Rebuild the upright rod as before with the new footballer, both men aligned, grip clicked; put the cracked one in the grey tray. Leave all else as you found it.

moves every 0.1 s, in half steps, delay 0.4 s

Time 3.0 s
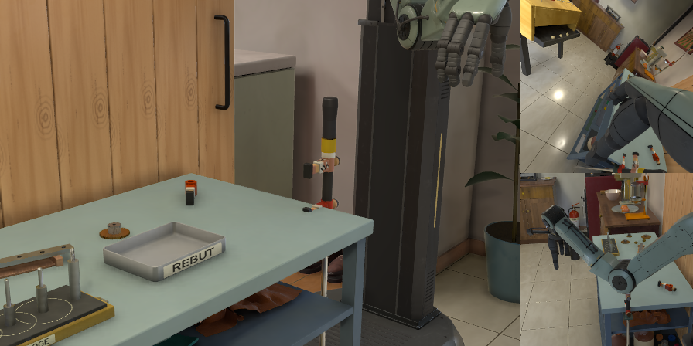C516 R596543564500600500435500424115t519487648i527625649m505626650r484626645e591532659

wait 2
Ri501500500m501500500r500488501
Ri502500500m502500500r500451492
Ri503500500m502500500r502430465
Rm502500500r503441438
Rr504473445
hold
Rr500500491
Ri500499500
R491502506500498500500t500504501i500494501m500496500
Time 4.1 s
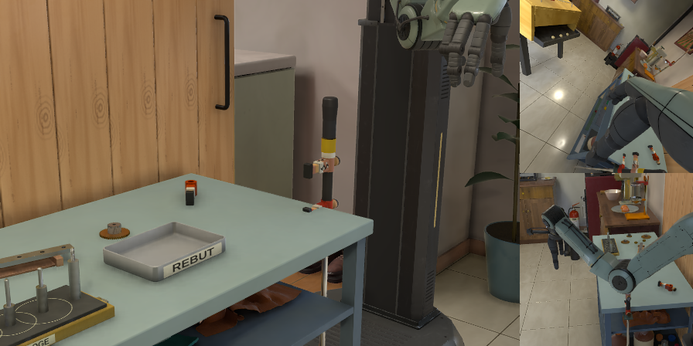C516 R596543563500600500435500424115t519487647i530625649m507626650r486554610e591532659

R480504518500496500500t500507501i500491501m500493500
R462508535500494500500t500510501i500489500m500490500
R439512551500490500500t500510500i500489500m500489500
R424516563500486500500t500510500i500490500m500489500
R419518571500484500500t500510500i500490500m500489500
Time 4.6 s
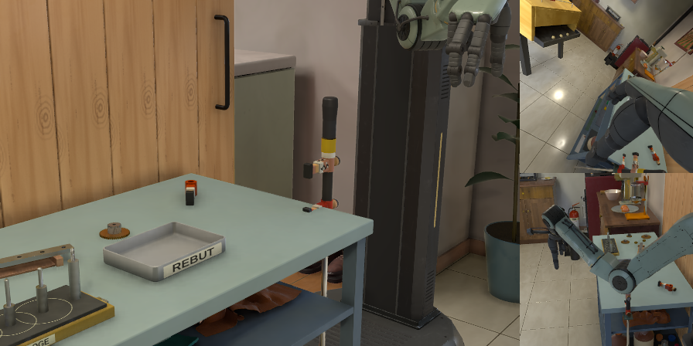C516 R595543564500600500435500424115t520488648i530623650m508625650r487549580e590532659

R417518571502484499500t500511500i500490500m500489500
R417518571502486499500t500511500i500489500m500489500
R417518571502486499500t500511500i500490500m500489500
R417518571502486501500t500510500i500495500m500494500
R417516569502486501500t500503500i500496500m500495500
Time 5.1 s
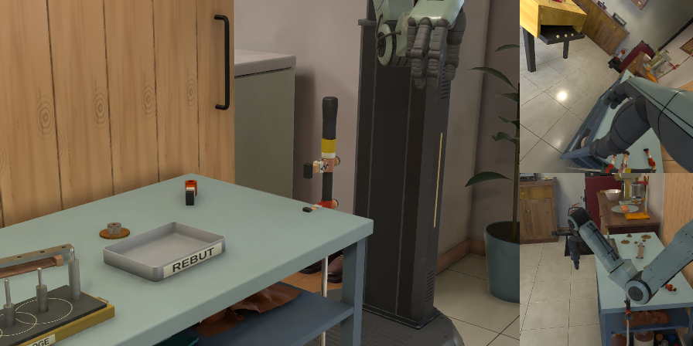C516 R579547578500600499444499417084t520504649i530605650m508608650r487549580e580544672

R417518569500484500500t500502500m500496500
R419518569500486500500t500499500i500499500m500499500
R422516566502488501500t500507499i500496499m500497499r500500498
R439512553502488501500t500501500i501500500m500499500r500499500
R460510535500492500500t500502500i500499500r500499500
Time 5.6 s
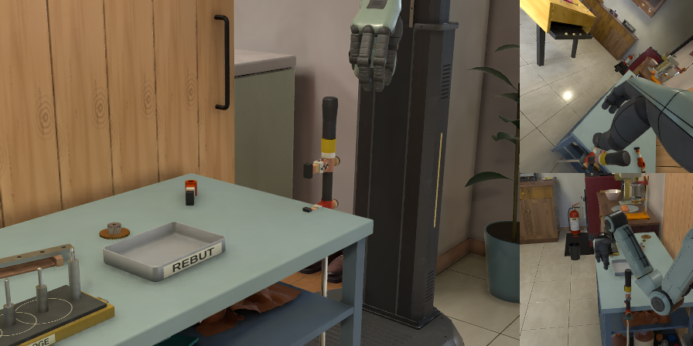C516 R556551598500600500456500410056t520519649i530593650m508594650r487549580e568553690

R478506518i500502500r500500501
R491502506i500501500
R498500501502500501500
hold
hold
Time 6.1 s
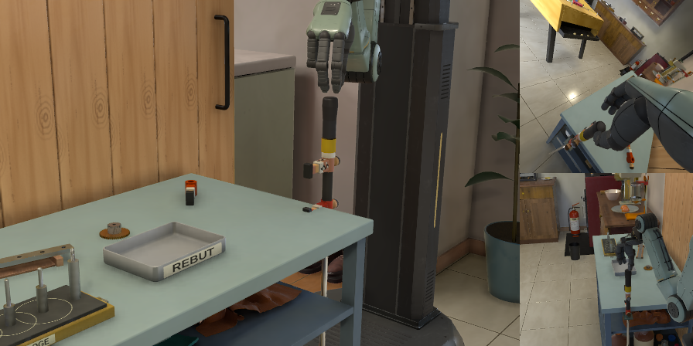C516 R537555614500600499467500405051t520521649i531590650m508591650r487548580e562557703

R502510499t500504500i500496500m500496500
R500526500t500505500i500495500m500495500
R499544498i500495500m500495500
R499558498t500504500i500495500m500495500
R500556500t500504500i500495500m500495500
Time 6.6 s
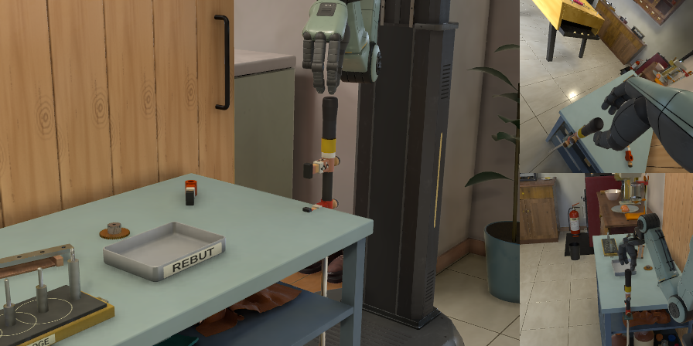C516 R536556614500600500468500405051t520521649i531591650m508591650r487548580e562557704

R500546500t500504500i500495500m500495500
R500530500t500504500i500495500m500495500
Rt500504500i500495500m500495500
Rt499504500i500495500m500495500
Rt499504500i500495500m500495500
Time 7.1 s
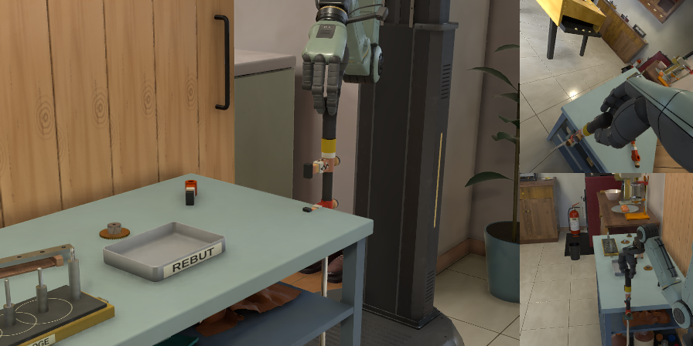C516 R536568614500600501467501405037t520527649i531583650m508583650r487548580e564559711

Rt500505500i500495500m500495500
Rt500501500i500499500m500499500
Rt501512497i499495498m500495498r500500498
Rt502523493i498490496m500490495r500500496
Rt503529490i498486495m500487494
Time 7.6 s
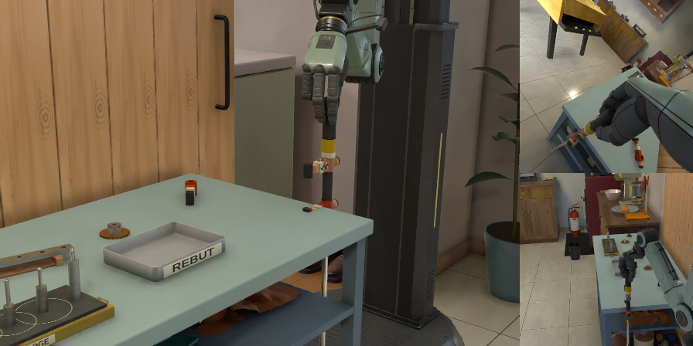C516 R536571614500600500467500405024t519533649i531576650m508576650r487548580e565559713

Rr500500496
Rt503529490i498485495m499486494r500500497
Rt503528490r500500497
R499500498r500500497
hold
R499498498r500501497
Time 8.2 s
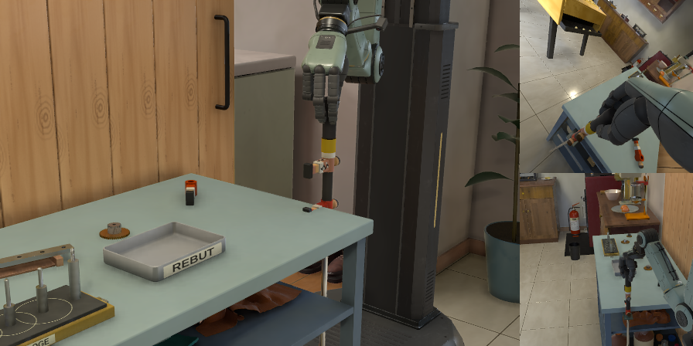C516 R536572614500600500467500405020t520535648i531574650m508574650r487548576e565559713

R499494498
R499488498
R499482498r500501498
R500478500
R500466500
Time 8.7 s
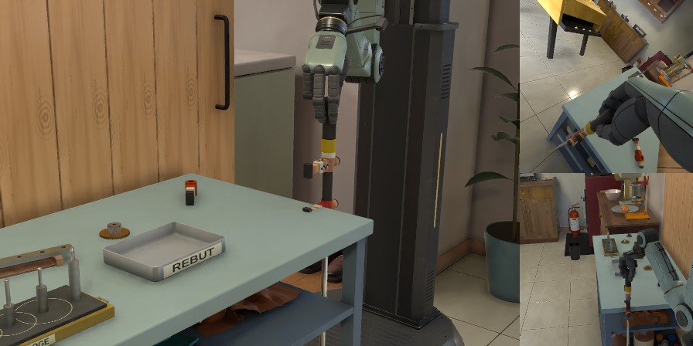C516 R536572614500600500468500405020t520535648i531574650m508574650r487549571e565559713

R500456500r499502499
R500454500
R500460500
R500478500
hold
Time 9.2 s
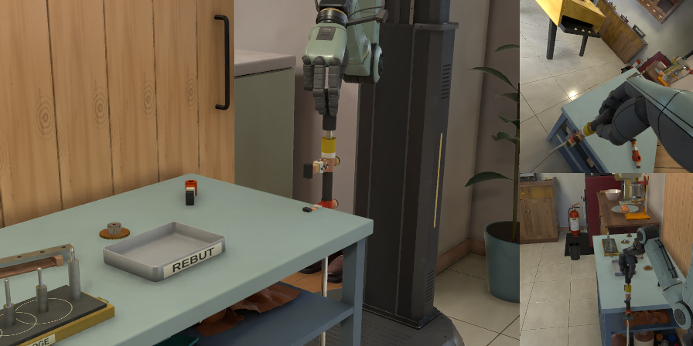C516 R536566614500600500467500405019t520535648i531574650m508574650r487550568e564559710

hold
R498488499
R494478493
R479492476
R462520458
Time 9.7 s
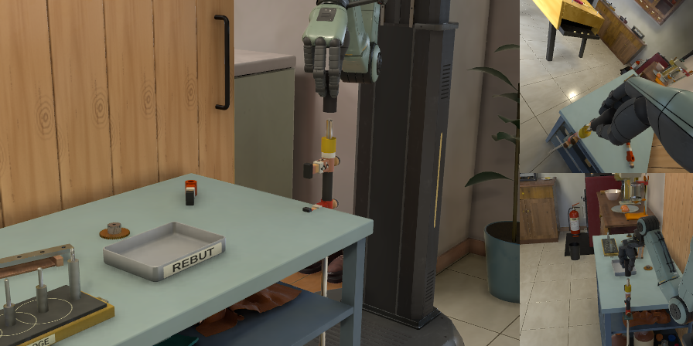C516 R536558614500600500467500405019t520535648i531574650m508574650r486552567e562557705

R453544446
R448560443
R448566443
R450566445
R450566445
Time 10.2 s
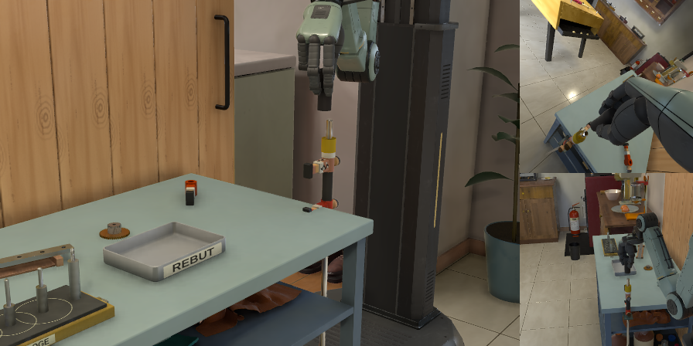C516 R532558609500600501468501405019t520535648i531574650m508574650r486552567e560556700

R450568443
R453570446
R456572452
R465576462
R474582474
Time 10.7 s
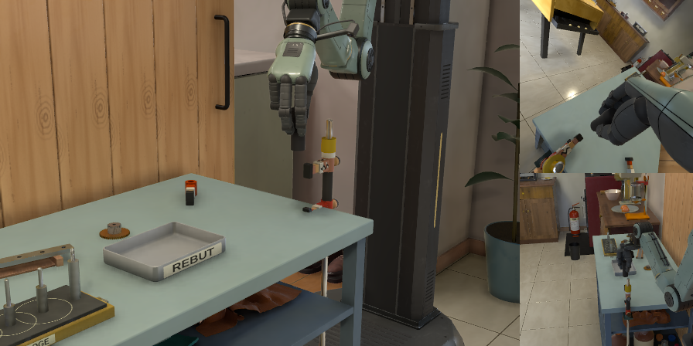C516 R518575593501600501468502405019t520536648i531574650m508574650r486552567e555553694

R486578485
R494568491
R497544497
R500522500
R501512502
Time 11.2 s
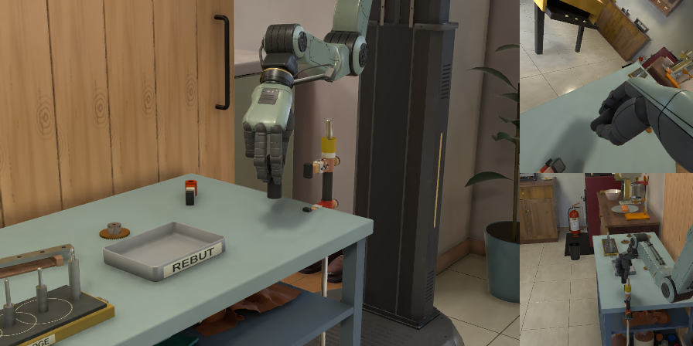C516 R507596581501600501468502405019t520536648i531574650m508574650r486552567e550550687

R501512502
R500510500
hold
hold
Rt501515496i498493498m500493497
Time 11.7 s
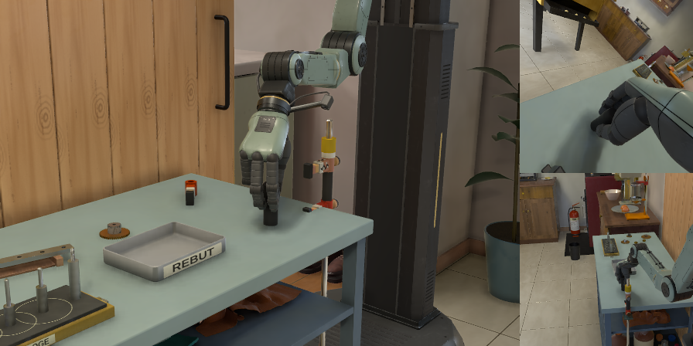C516 R506607580500600500467500405019t520536648i531574650m508574650r486552567e550550687

Rt500499500i500499500m500499500
Ri500501500m500501500
hold
Rt500501500i500501500m500501500
Rt500500499i500501500m500501500
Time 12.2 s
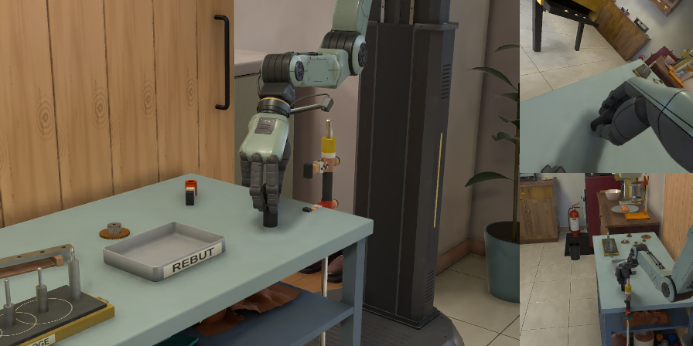C516 R506607580500600500467500405020t520535648i531574650m508574650r486552567e550550687

Rt500496500i500506500m500506500r500500501
Rt500492500i500511500m500511500r500498505
Rt500490500i499511500m500512500r500499506
Rt500494500m500507500r500499506
Rt500498500r501499506
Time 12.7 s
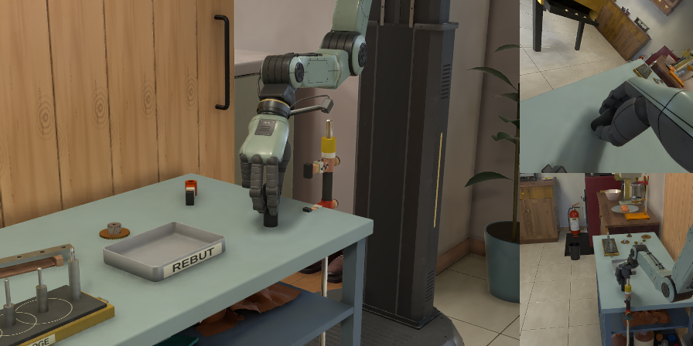C516 R506608580500600500467500405024t520533648i531576650m508576650r486552567e550550687

Rr501498505
R500488500r501498504
R500470500
R500444500
R500420500
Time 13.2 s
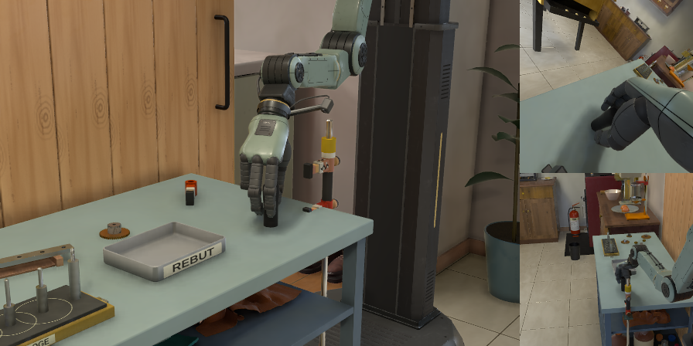C516 R506608580500600500467500405045t519524648i530588650m508588650r486550576e550550687

R503410505500498500500
R509414512500496500500
R521424524500492500500
R538434542502486499500
R550444557501480498500
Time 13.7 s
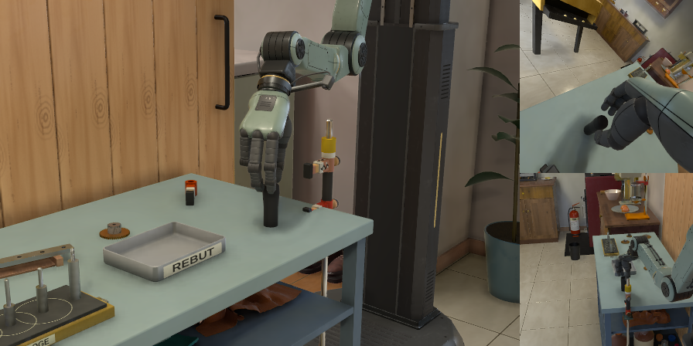C516 R506594580500600500468500405045t519524648i530588650m508588650r487548579e550550687

R556450564501478498500
R557454566502478499500
R559454567502476499500
R559456567503476497500
R559458567503476497500
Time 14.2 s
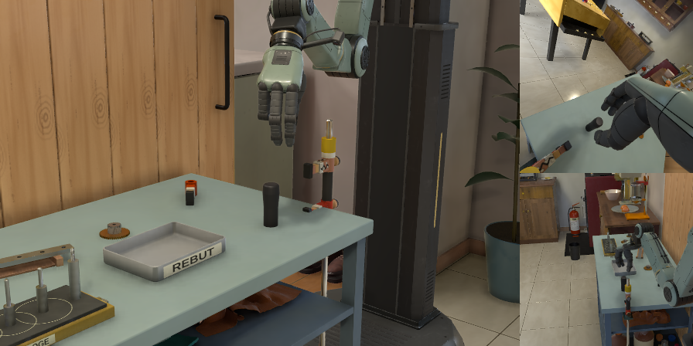C516 R515575591500600499479499402045t519524648i530588650m508588650r487548579e552552691

R553482561502480499500
R541522547502484499500
R527554530503488497500
R511570512
R502566501
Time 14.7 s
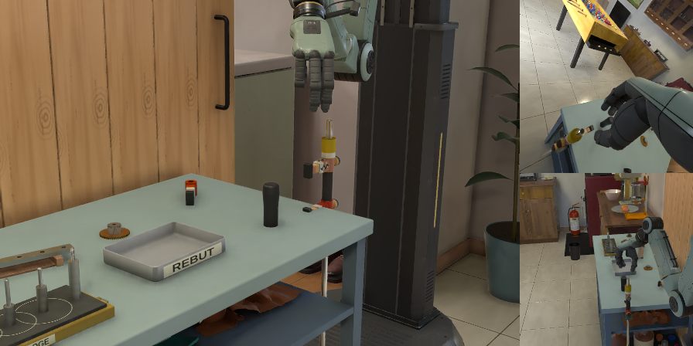C516 R531563609499600499501499400045t519524648i530588650m508588650r487548579e557556701

R500546500
R500524500
R501510502
hold
hold
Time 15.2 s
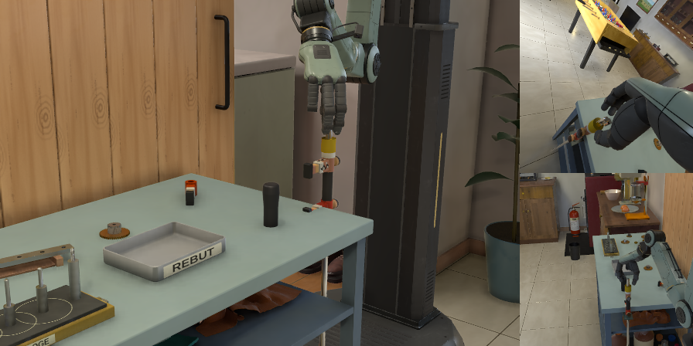C516 R536577614500600501507500400045t519524648i530588650m508588650r487548579e562559712

hold
R500512500t500503500i500497500m500497500
R500524500t500505500i500495500m500495500
R502528499
R502526499t500504500i500495500m500495500
R500516500t500503500i500495500m500495500
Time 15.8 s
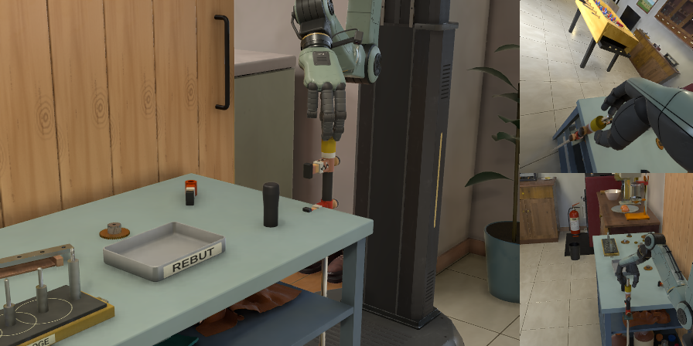C516 R536580614500600500507500400045t519524648i530588650m508588650r487548579e563559713

Rt500503500m500495500
Rt500504500i500495500m500495500
Rt500504500i500495500m500495500
Rt500504500i500495500m500495500
Rt500499500i500495500m500498500
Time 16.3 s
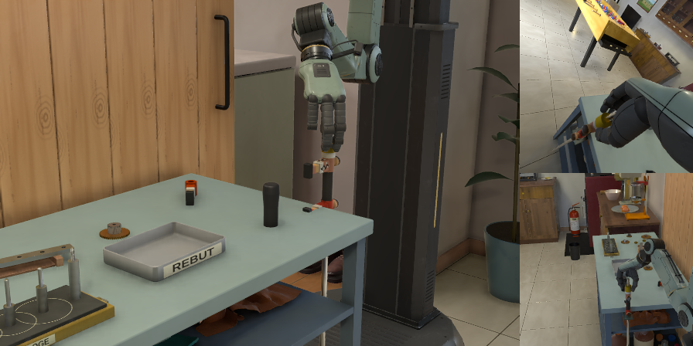C516 R536586614500600500507500400032t520530648i530581650m508581650r487548579e564559716

Rt500506499i500498499m500498499
Rt501517495i499493497m500493496r500501497
Rt502528491i498489496m500488495r500500496
Rt503528490i498487495m499488494
Rt503528491m499487495r500500497
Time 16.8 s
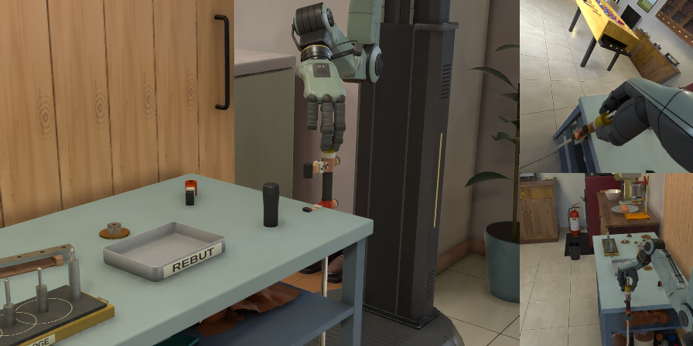C516 R536586614500600500507500400024t520532649i531575650m508575650r487548579e564559716

Ri498486496r500500497
Ri498487496r500500497
Rr500500497
R499496498r500501497
R499488498
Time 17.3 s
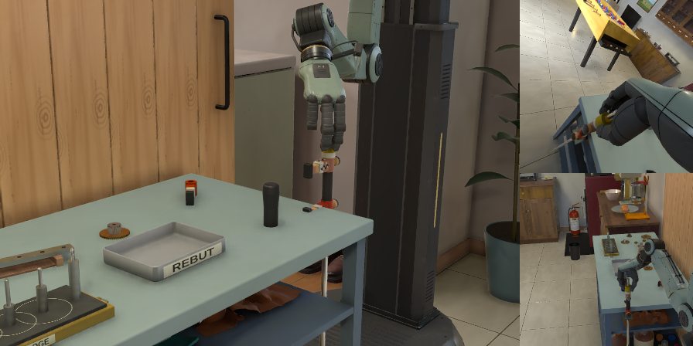C516 R536586614500600500507500400020t520535648i531574649m508574649r487549574e564559716

R499478498r499501497
R500472500
R500464500
R499452498r500502499
R499446498
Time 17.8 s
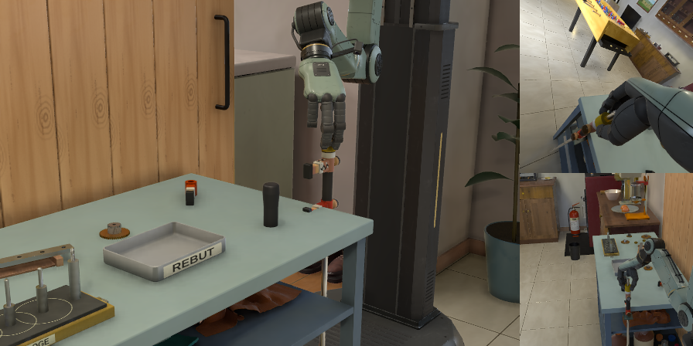C516 R536584614500600501507500400020t520535648i531574650m508574650r487549570e564559715

R499446498
R500446500
R500444500
R493446498
R479450499500500500500
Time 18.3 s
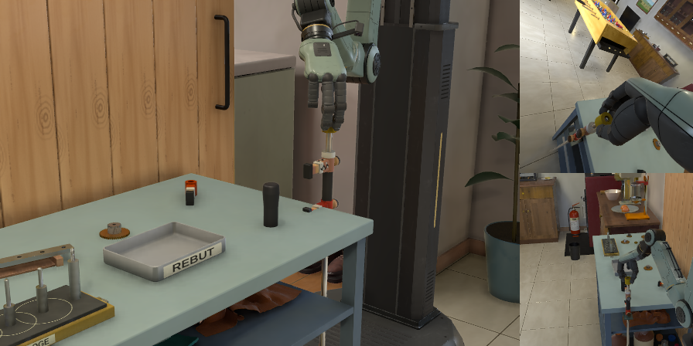C516 R536574614500600500507500400020t520535648i531574650m508574650r486552567e562559712

R461484500
R438532500
R426564501
R424574501
R426578501
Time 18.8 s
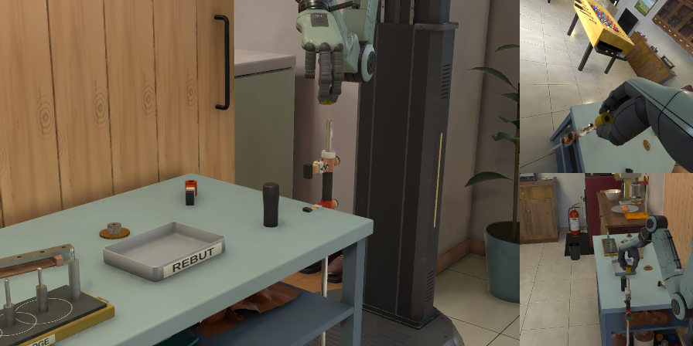C516 R533560614500600499507499400020t520535648i531574650m508574650r486552567e558557704

R425578499
R427576498
R428578500
R438582502
R453586502
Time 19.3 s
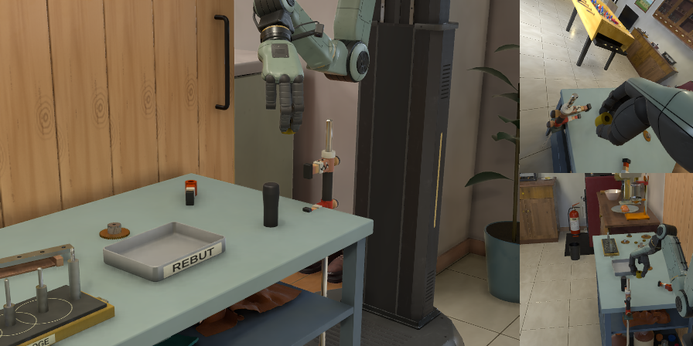C516 R513578614501600500507500400020t520535648i531574650m508574650r486552567e554556705

R467586500
R482584501
R492566500
R498542501
R502522499
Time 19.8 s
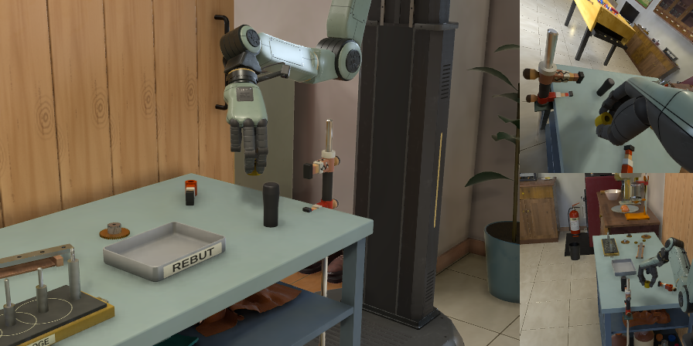C516 R497600614501600500507500400020t520535648i531574650m508574650r486552567e549555705

R502516501
R502510501
R500504500
hold
hold
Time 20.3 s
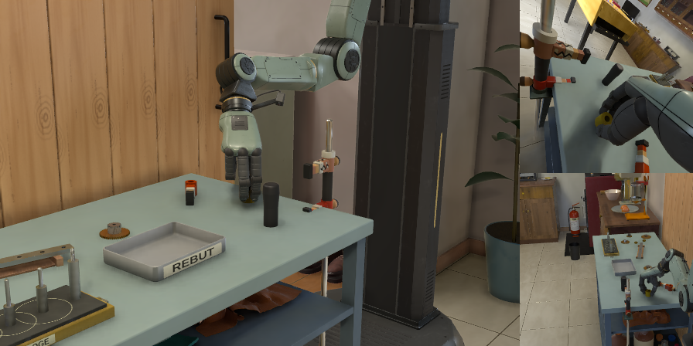C516 R495613614500600500507500400020t520535648i531574650m508574650r486552567e548555705

Rt501521494i498490497m500490496
Rt500507498i499497499m500497499
Rt500499500i500501500m500501500
hold
Ri500501500m500501500
Rt500500499i500501500m500501500
Rt500498500i500503500m500503500
Rt500494500i500507500m500508500r500499503
Rt500490500i500510500m500511500r500499506
Rt500494500m500508500r500499506
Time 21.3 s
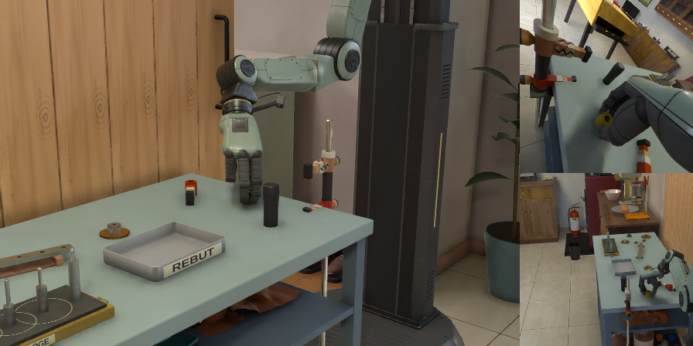C516 R495614614500600500507500400024t520533649i531576650m508576650r486552567e548555705

Ri500504500r500499507
Rr500499506
R500498500r500498505
R500490500
R500480500
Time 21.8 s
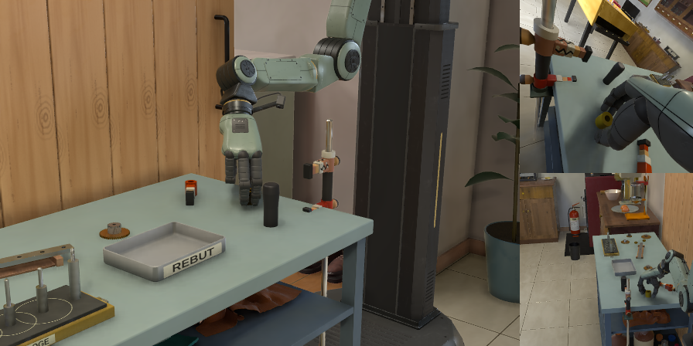C516 R495614614500600500507500400043t520525648i531587650m508587650r486550573e548555705

R500464500
R502448499
R506430500500498500500
R515418500500496500500
R529412501502492499500
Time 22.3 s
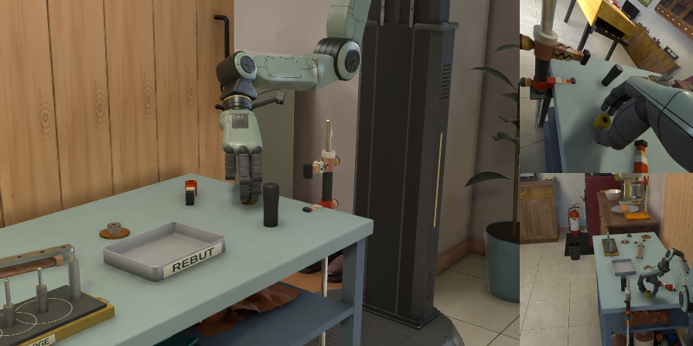C516 R495611614500600500507500400043t520525648i531587650m508587650r486548579e548555705

R546414500502486499500
R564420500499482498500
R581426500501478498500
R587430500502476499500
R589430499501474498500
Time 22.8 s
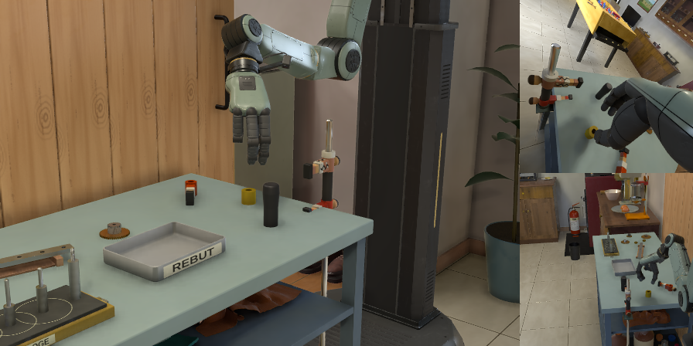C516 R500590614499600500512500401043t520525648i531587650m508587650r486548579e548555704

R589432499501474498500
R585440500499474498500
R570482500501470498500
R554526500501468498500
R529558501501474498500
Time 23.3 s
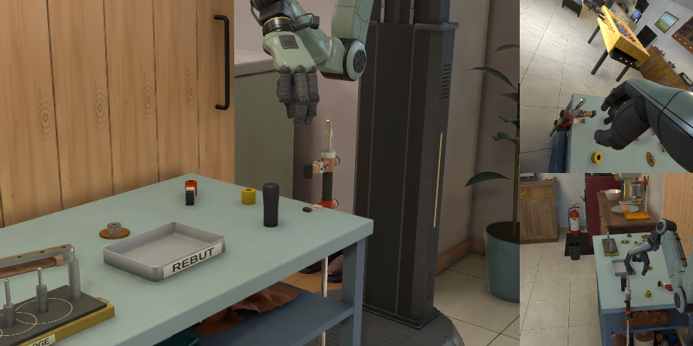C516 R522570614499600500533500406043t520525648i531587650m508587650r486548579e551555702

R508572500499480498500
R500572500499482498500
R500564500499484498500
R500550500500490500500
R500532500500494500500
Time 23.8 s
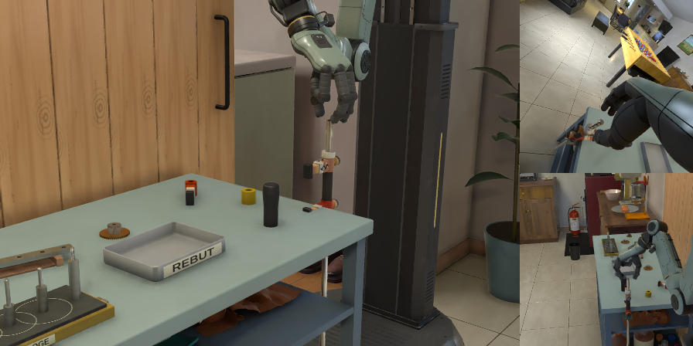C516 R536573614499600500556501417043t520525648i531587650m508587650r486548579e554556701

R500514500
hold
hold
hold
hold
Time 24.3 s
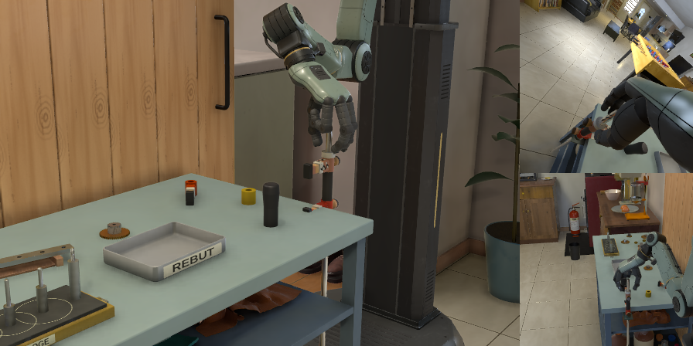C516 R536587614501600500564500423043t520525648i531587650m508587650r486548579e555556703

R502516499t500503500i500497500m500496500
R502532499t500504500i500495500m500495500
R500524500t500504500i500495500m500495500
Rt500503500i500495500m500495500
Rt499503500i500495500m500495500
Rt499503500i500495500m500495500
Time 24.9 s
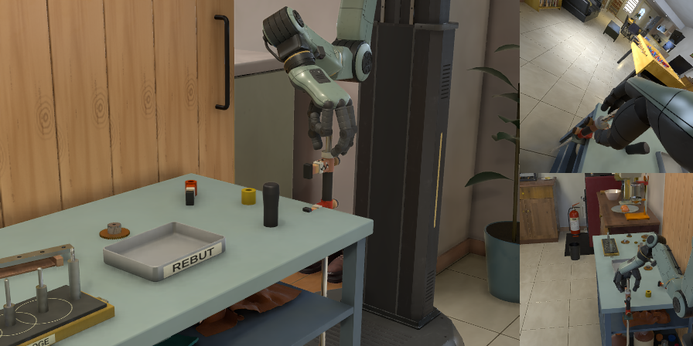C516 R536589614500600500564500423040t520526648i531586650m508585650r486548579e556556704

Rt500503500i500495500m500495500
Rt500504500i500495500m500495500
Rt500504500i500495500m500495500
Rt500504500i500495500m500494500
Rt500501500i500499500m500499499
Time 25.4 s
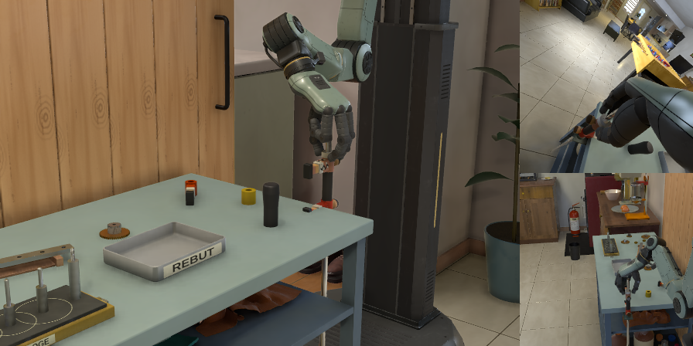C516 R536591614500600500564500423027t519531648i531577650m508577650r486548579e556557704

Rt500506499i499497499m500497498r500500499
Rt501512497i499495498m500495497r500500497
Rt501516496i499493498m500492497r500500496
hold
Rt501511498i499495499m500493498r500500497
